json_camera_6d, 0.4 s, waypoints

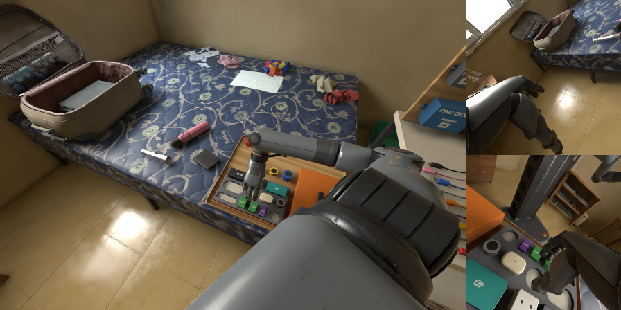R 90 142 728, 1 64 77, -39 71 -59, 49, tips 16 14 124, 26 79 125, 6 80 125, -13 40 66. L -573 295 261, 0 64 77, 62 60 -51, 96, tips 17 13 122, 29 -106 123, 6 -107 125, -18 -107 121. Base. Head -38 50. Camera 723, 0 -64 -76
{"right": {"position": [0.090, 0.142, 0.728], "rotation": [0.920, 0.293, -0.259, -0.391, 0.707, -0.590], "gripper": 0.049, "thumb": [0.016, 0.014, 0.124], "index": [0.026, 0.079, 0.125], "middle": [0.006, 0.080, 0.125], "ring": [-0.013, 0.040, 0.066]}, "left": {"position": [-0.573, 0.295, 0.261], "rotation": [0.787, -0.472, 0.397, 0.616, 0.602, -0.507], "gripper": 0.096, "thumb": [0.017, 0.013, 0.122], "index": [0.029, -0.106, 0.123], "middle": [0.006, -0.107, 0.125], "ring": [-0.018, -0.107, 0.121]}, "base": [0.000, 0.000, 0.000], "head": [-0.664, 0.871]}

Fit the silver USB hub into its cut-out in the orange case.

{"right": {"position": [0.111, 0.028, 0.844], "rotation": [0.921, 0.292, -0.259, -0.390, 0.707, -0.590], "gripper": 0.050, "thumb": [0.016, 0.014, 0.124], "index": [0.026, 0.079, 0.125], "middle": [0.006, 0.080, 0.124], "ring": [-0.013, 0.040, 0.066]}, "left": {"position": [-0.573, 0.295, 0.261], "rotation": [0.787, -0.472, 0.397, 0.617, 0.602, -0.507], "gripper": 0.096, "thumb": [0.017, 0.013, 0.122], "index": [0.029, -0.106, 0.123], "middle": [0.006, -0.107, 0.125], "ring": [-0.018, -0.107, 0.121]}, "base": [0.000, 0.000, 0.000], "head": [-0.663, 0.871]}
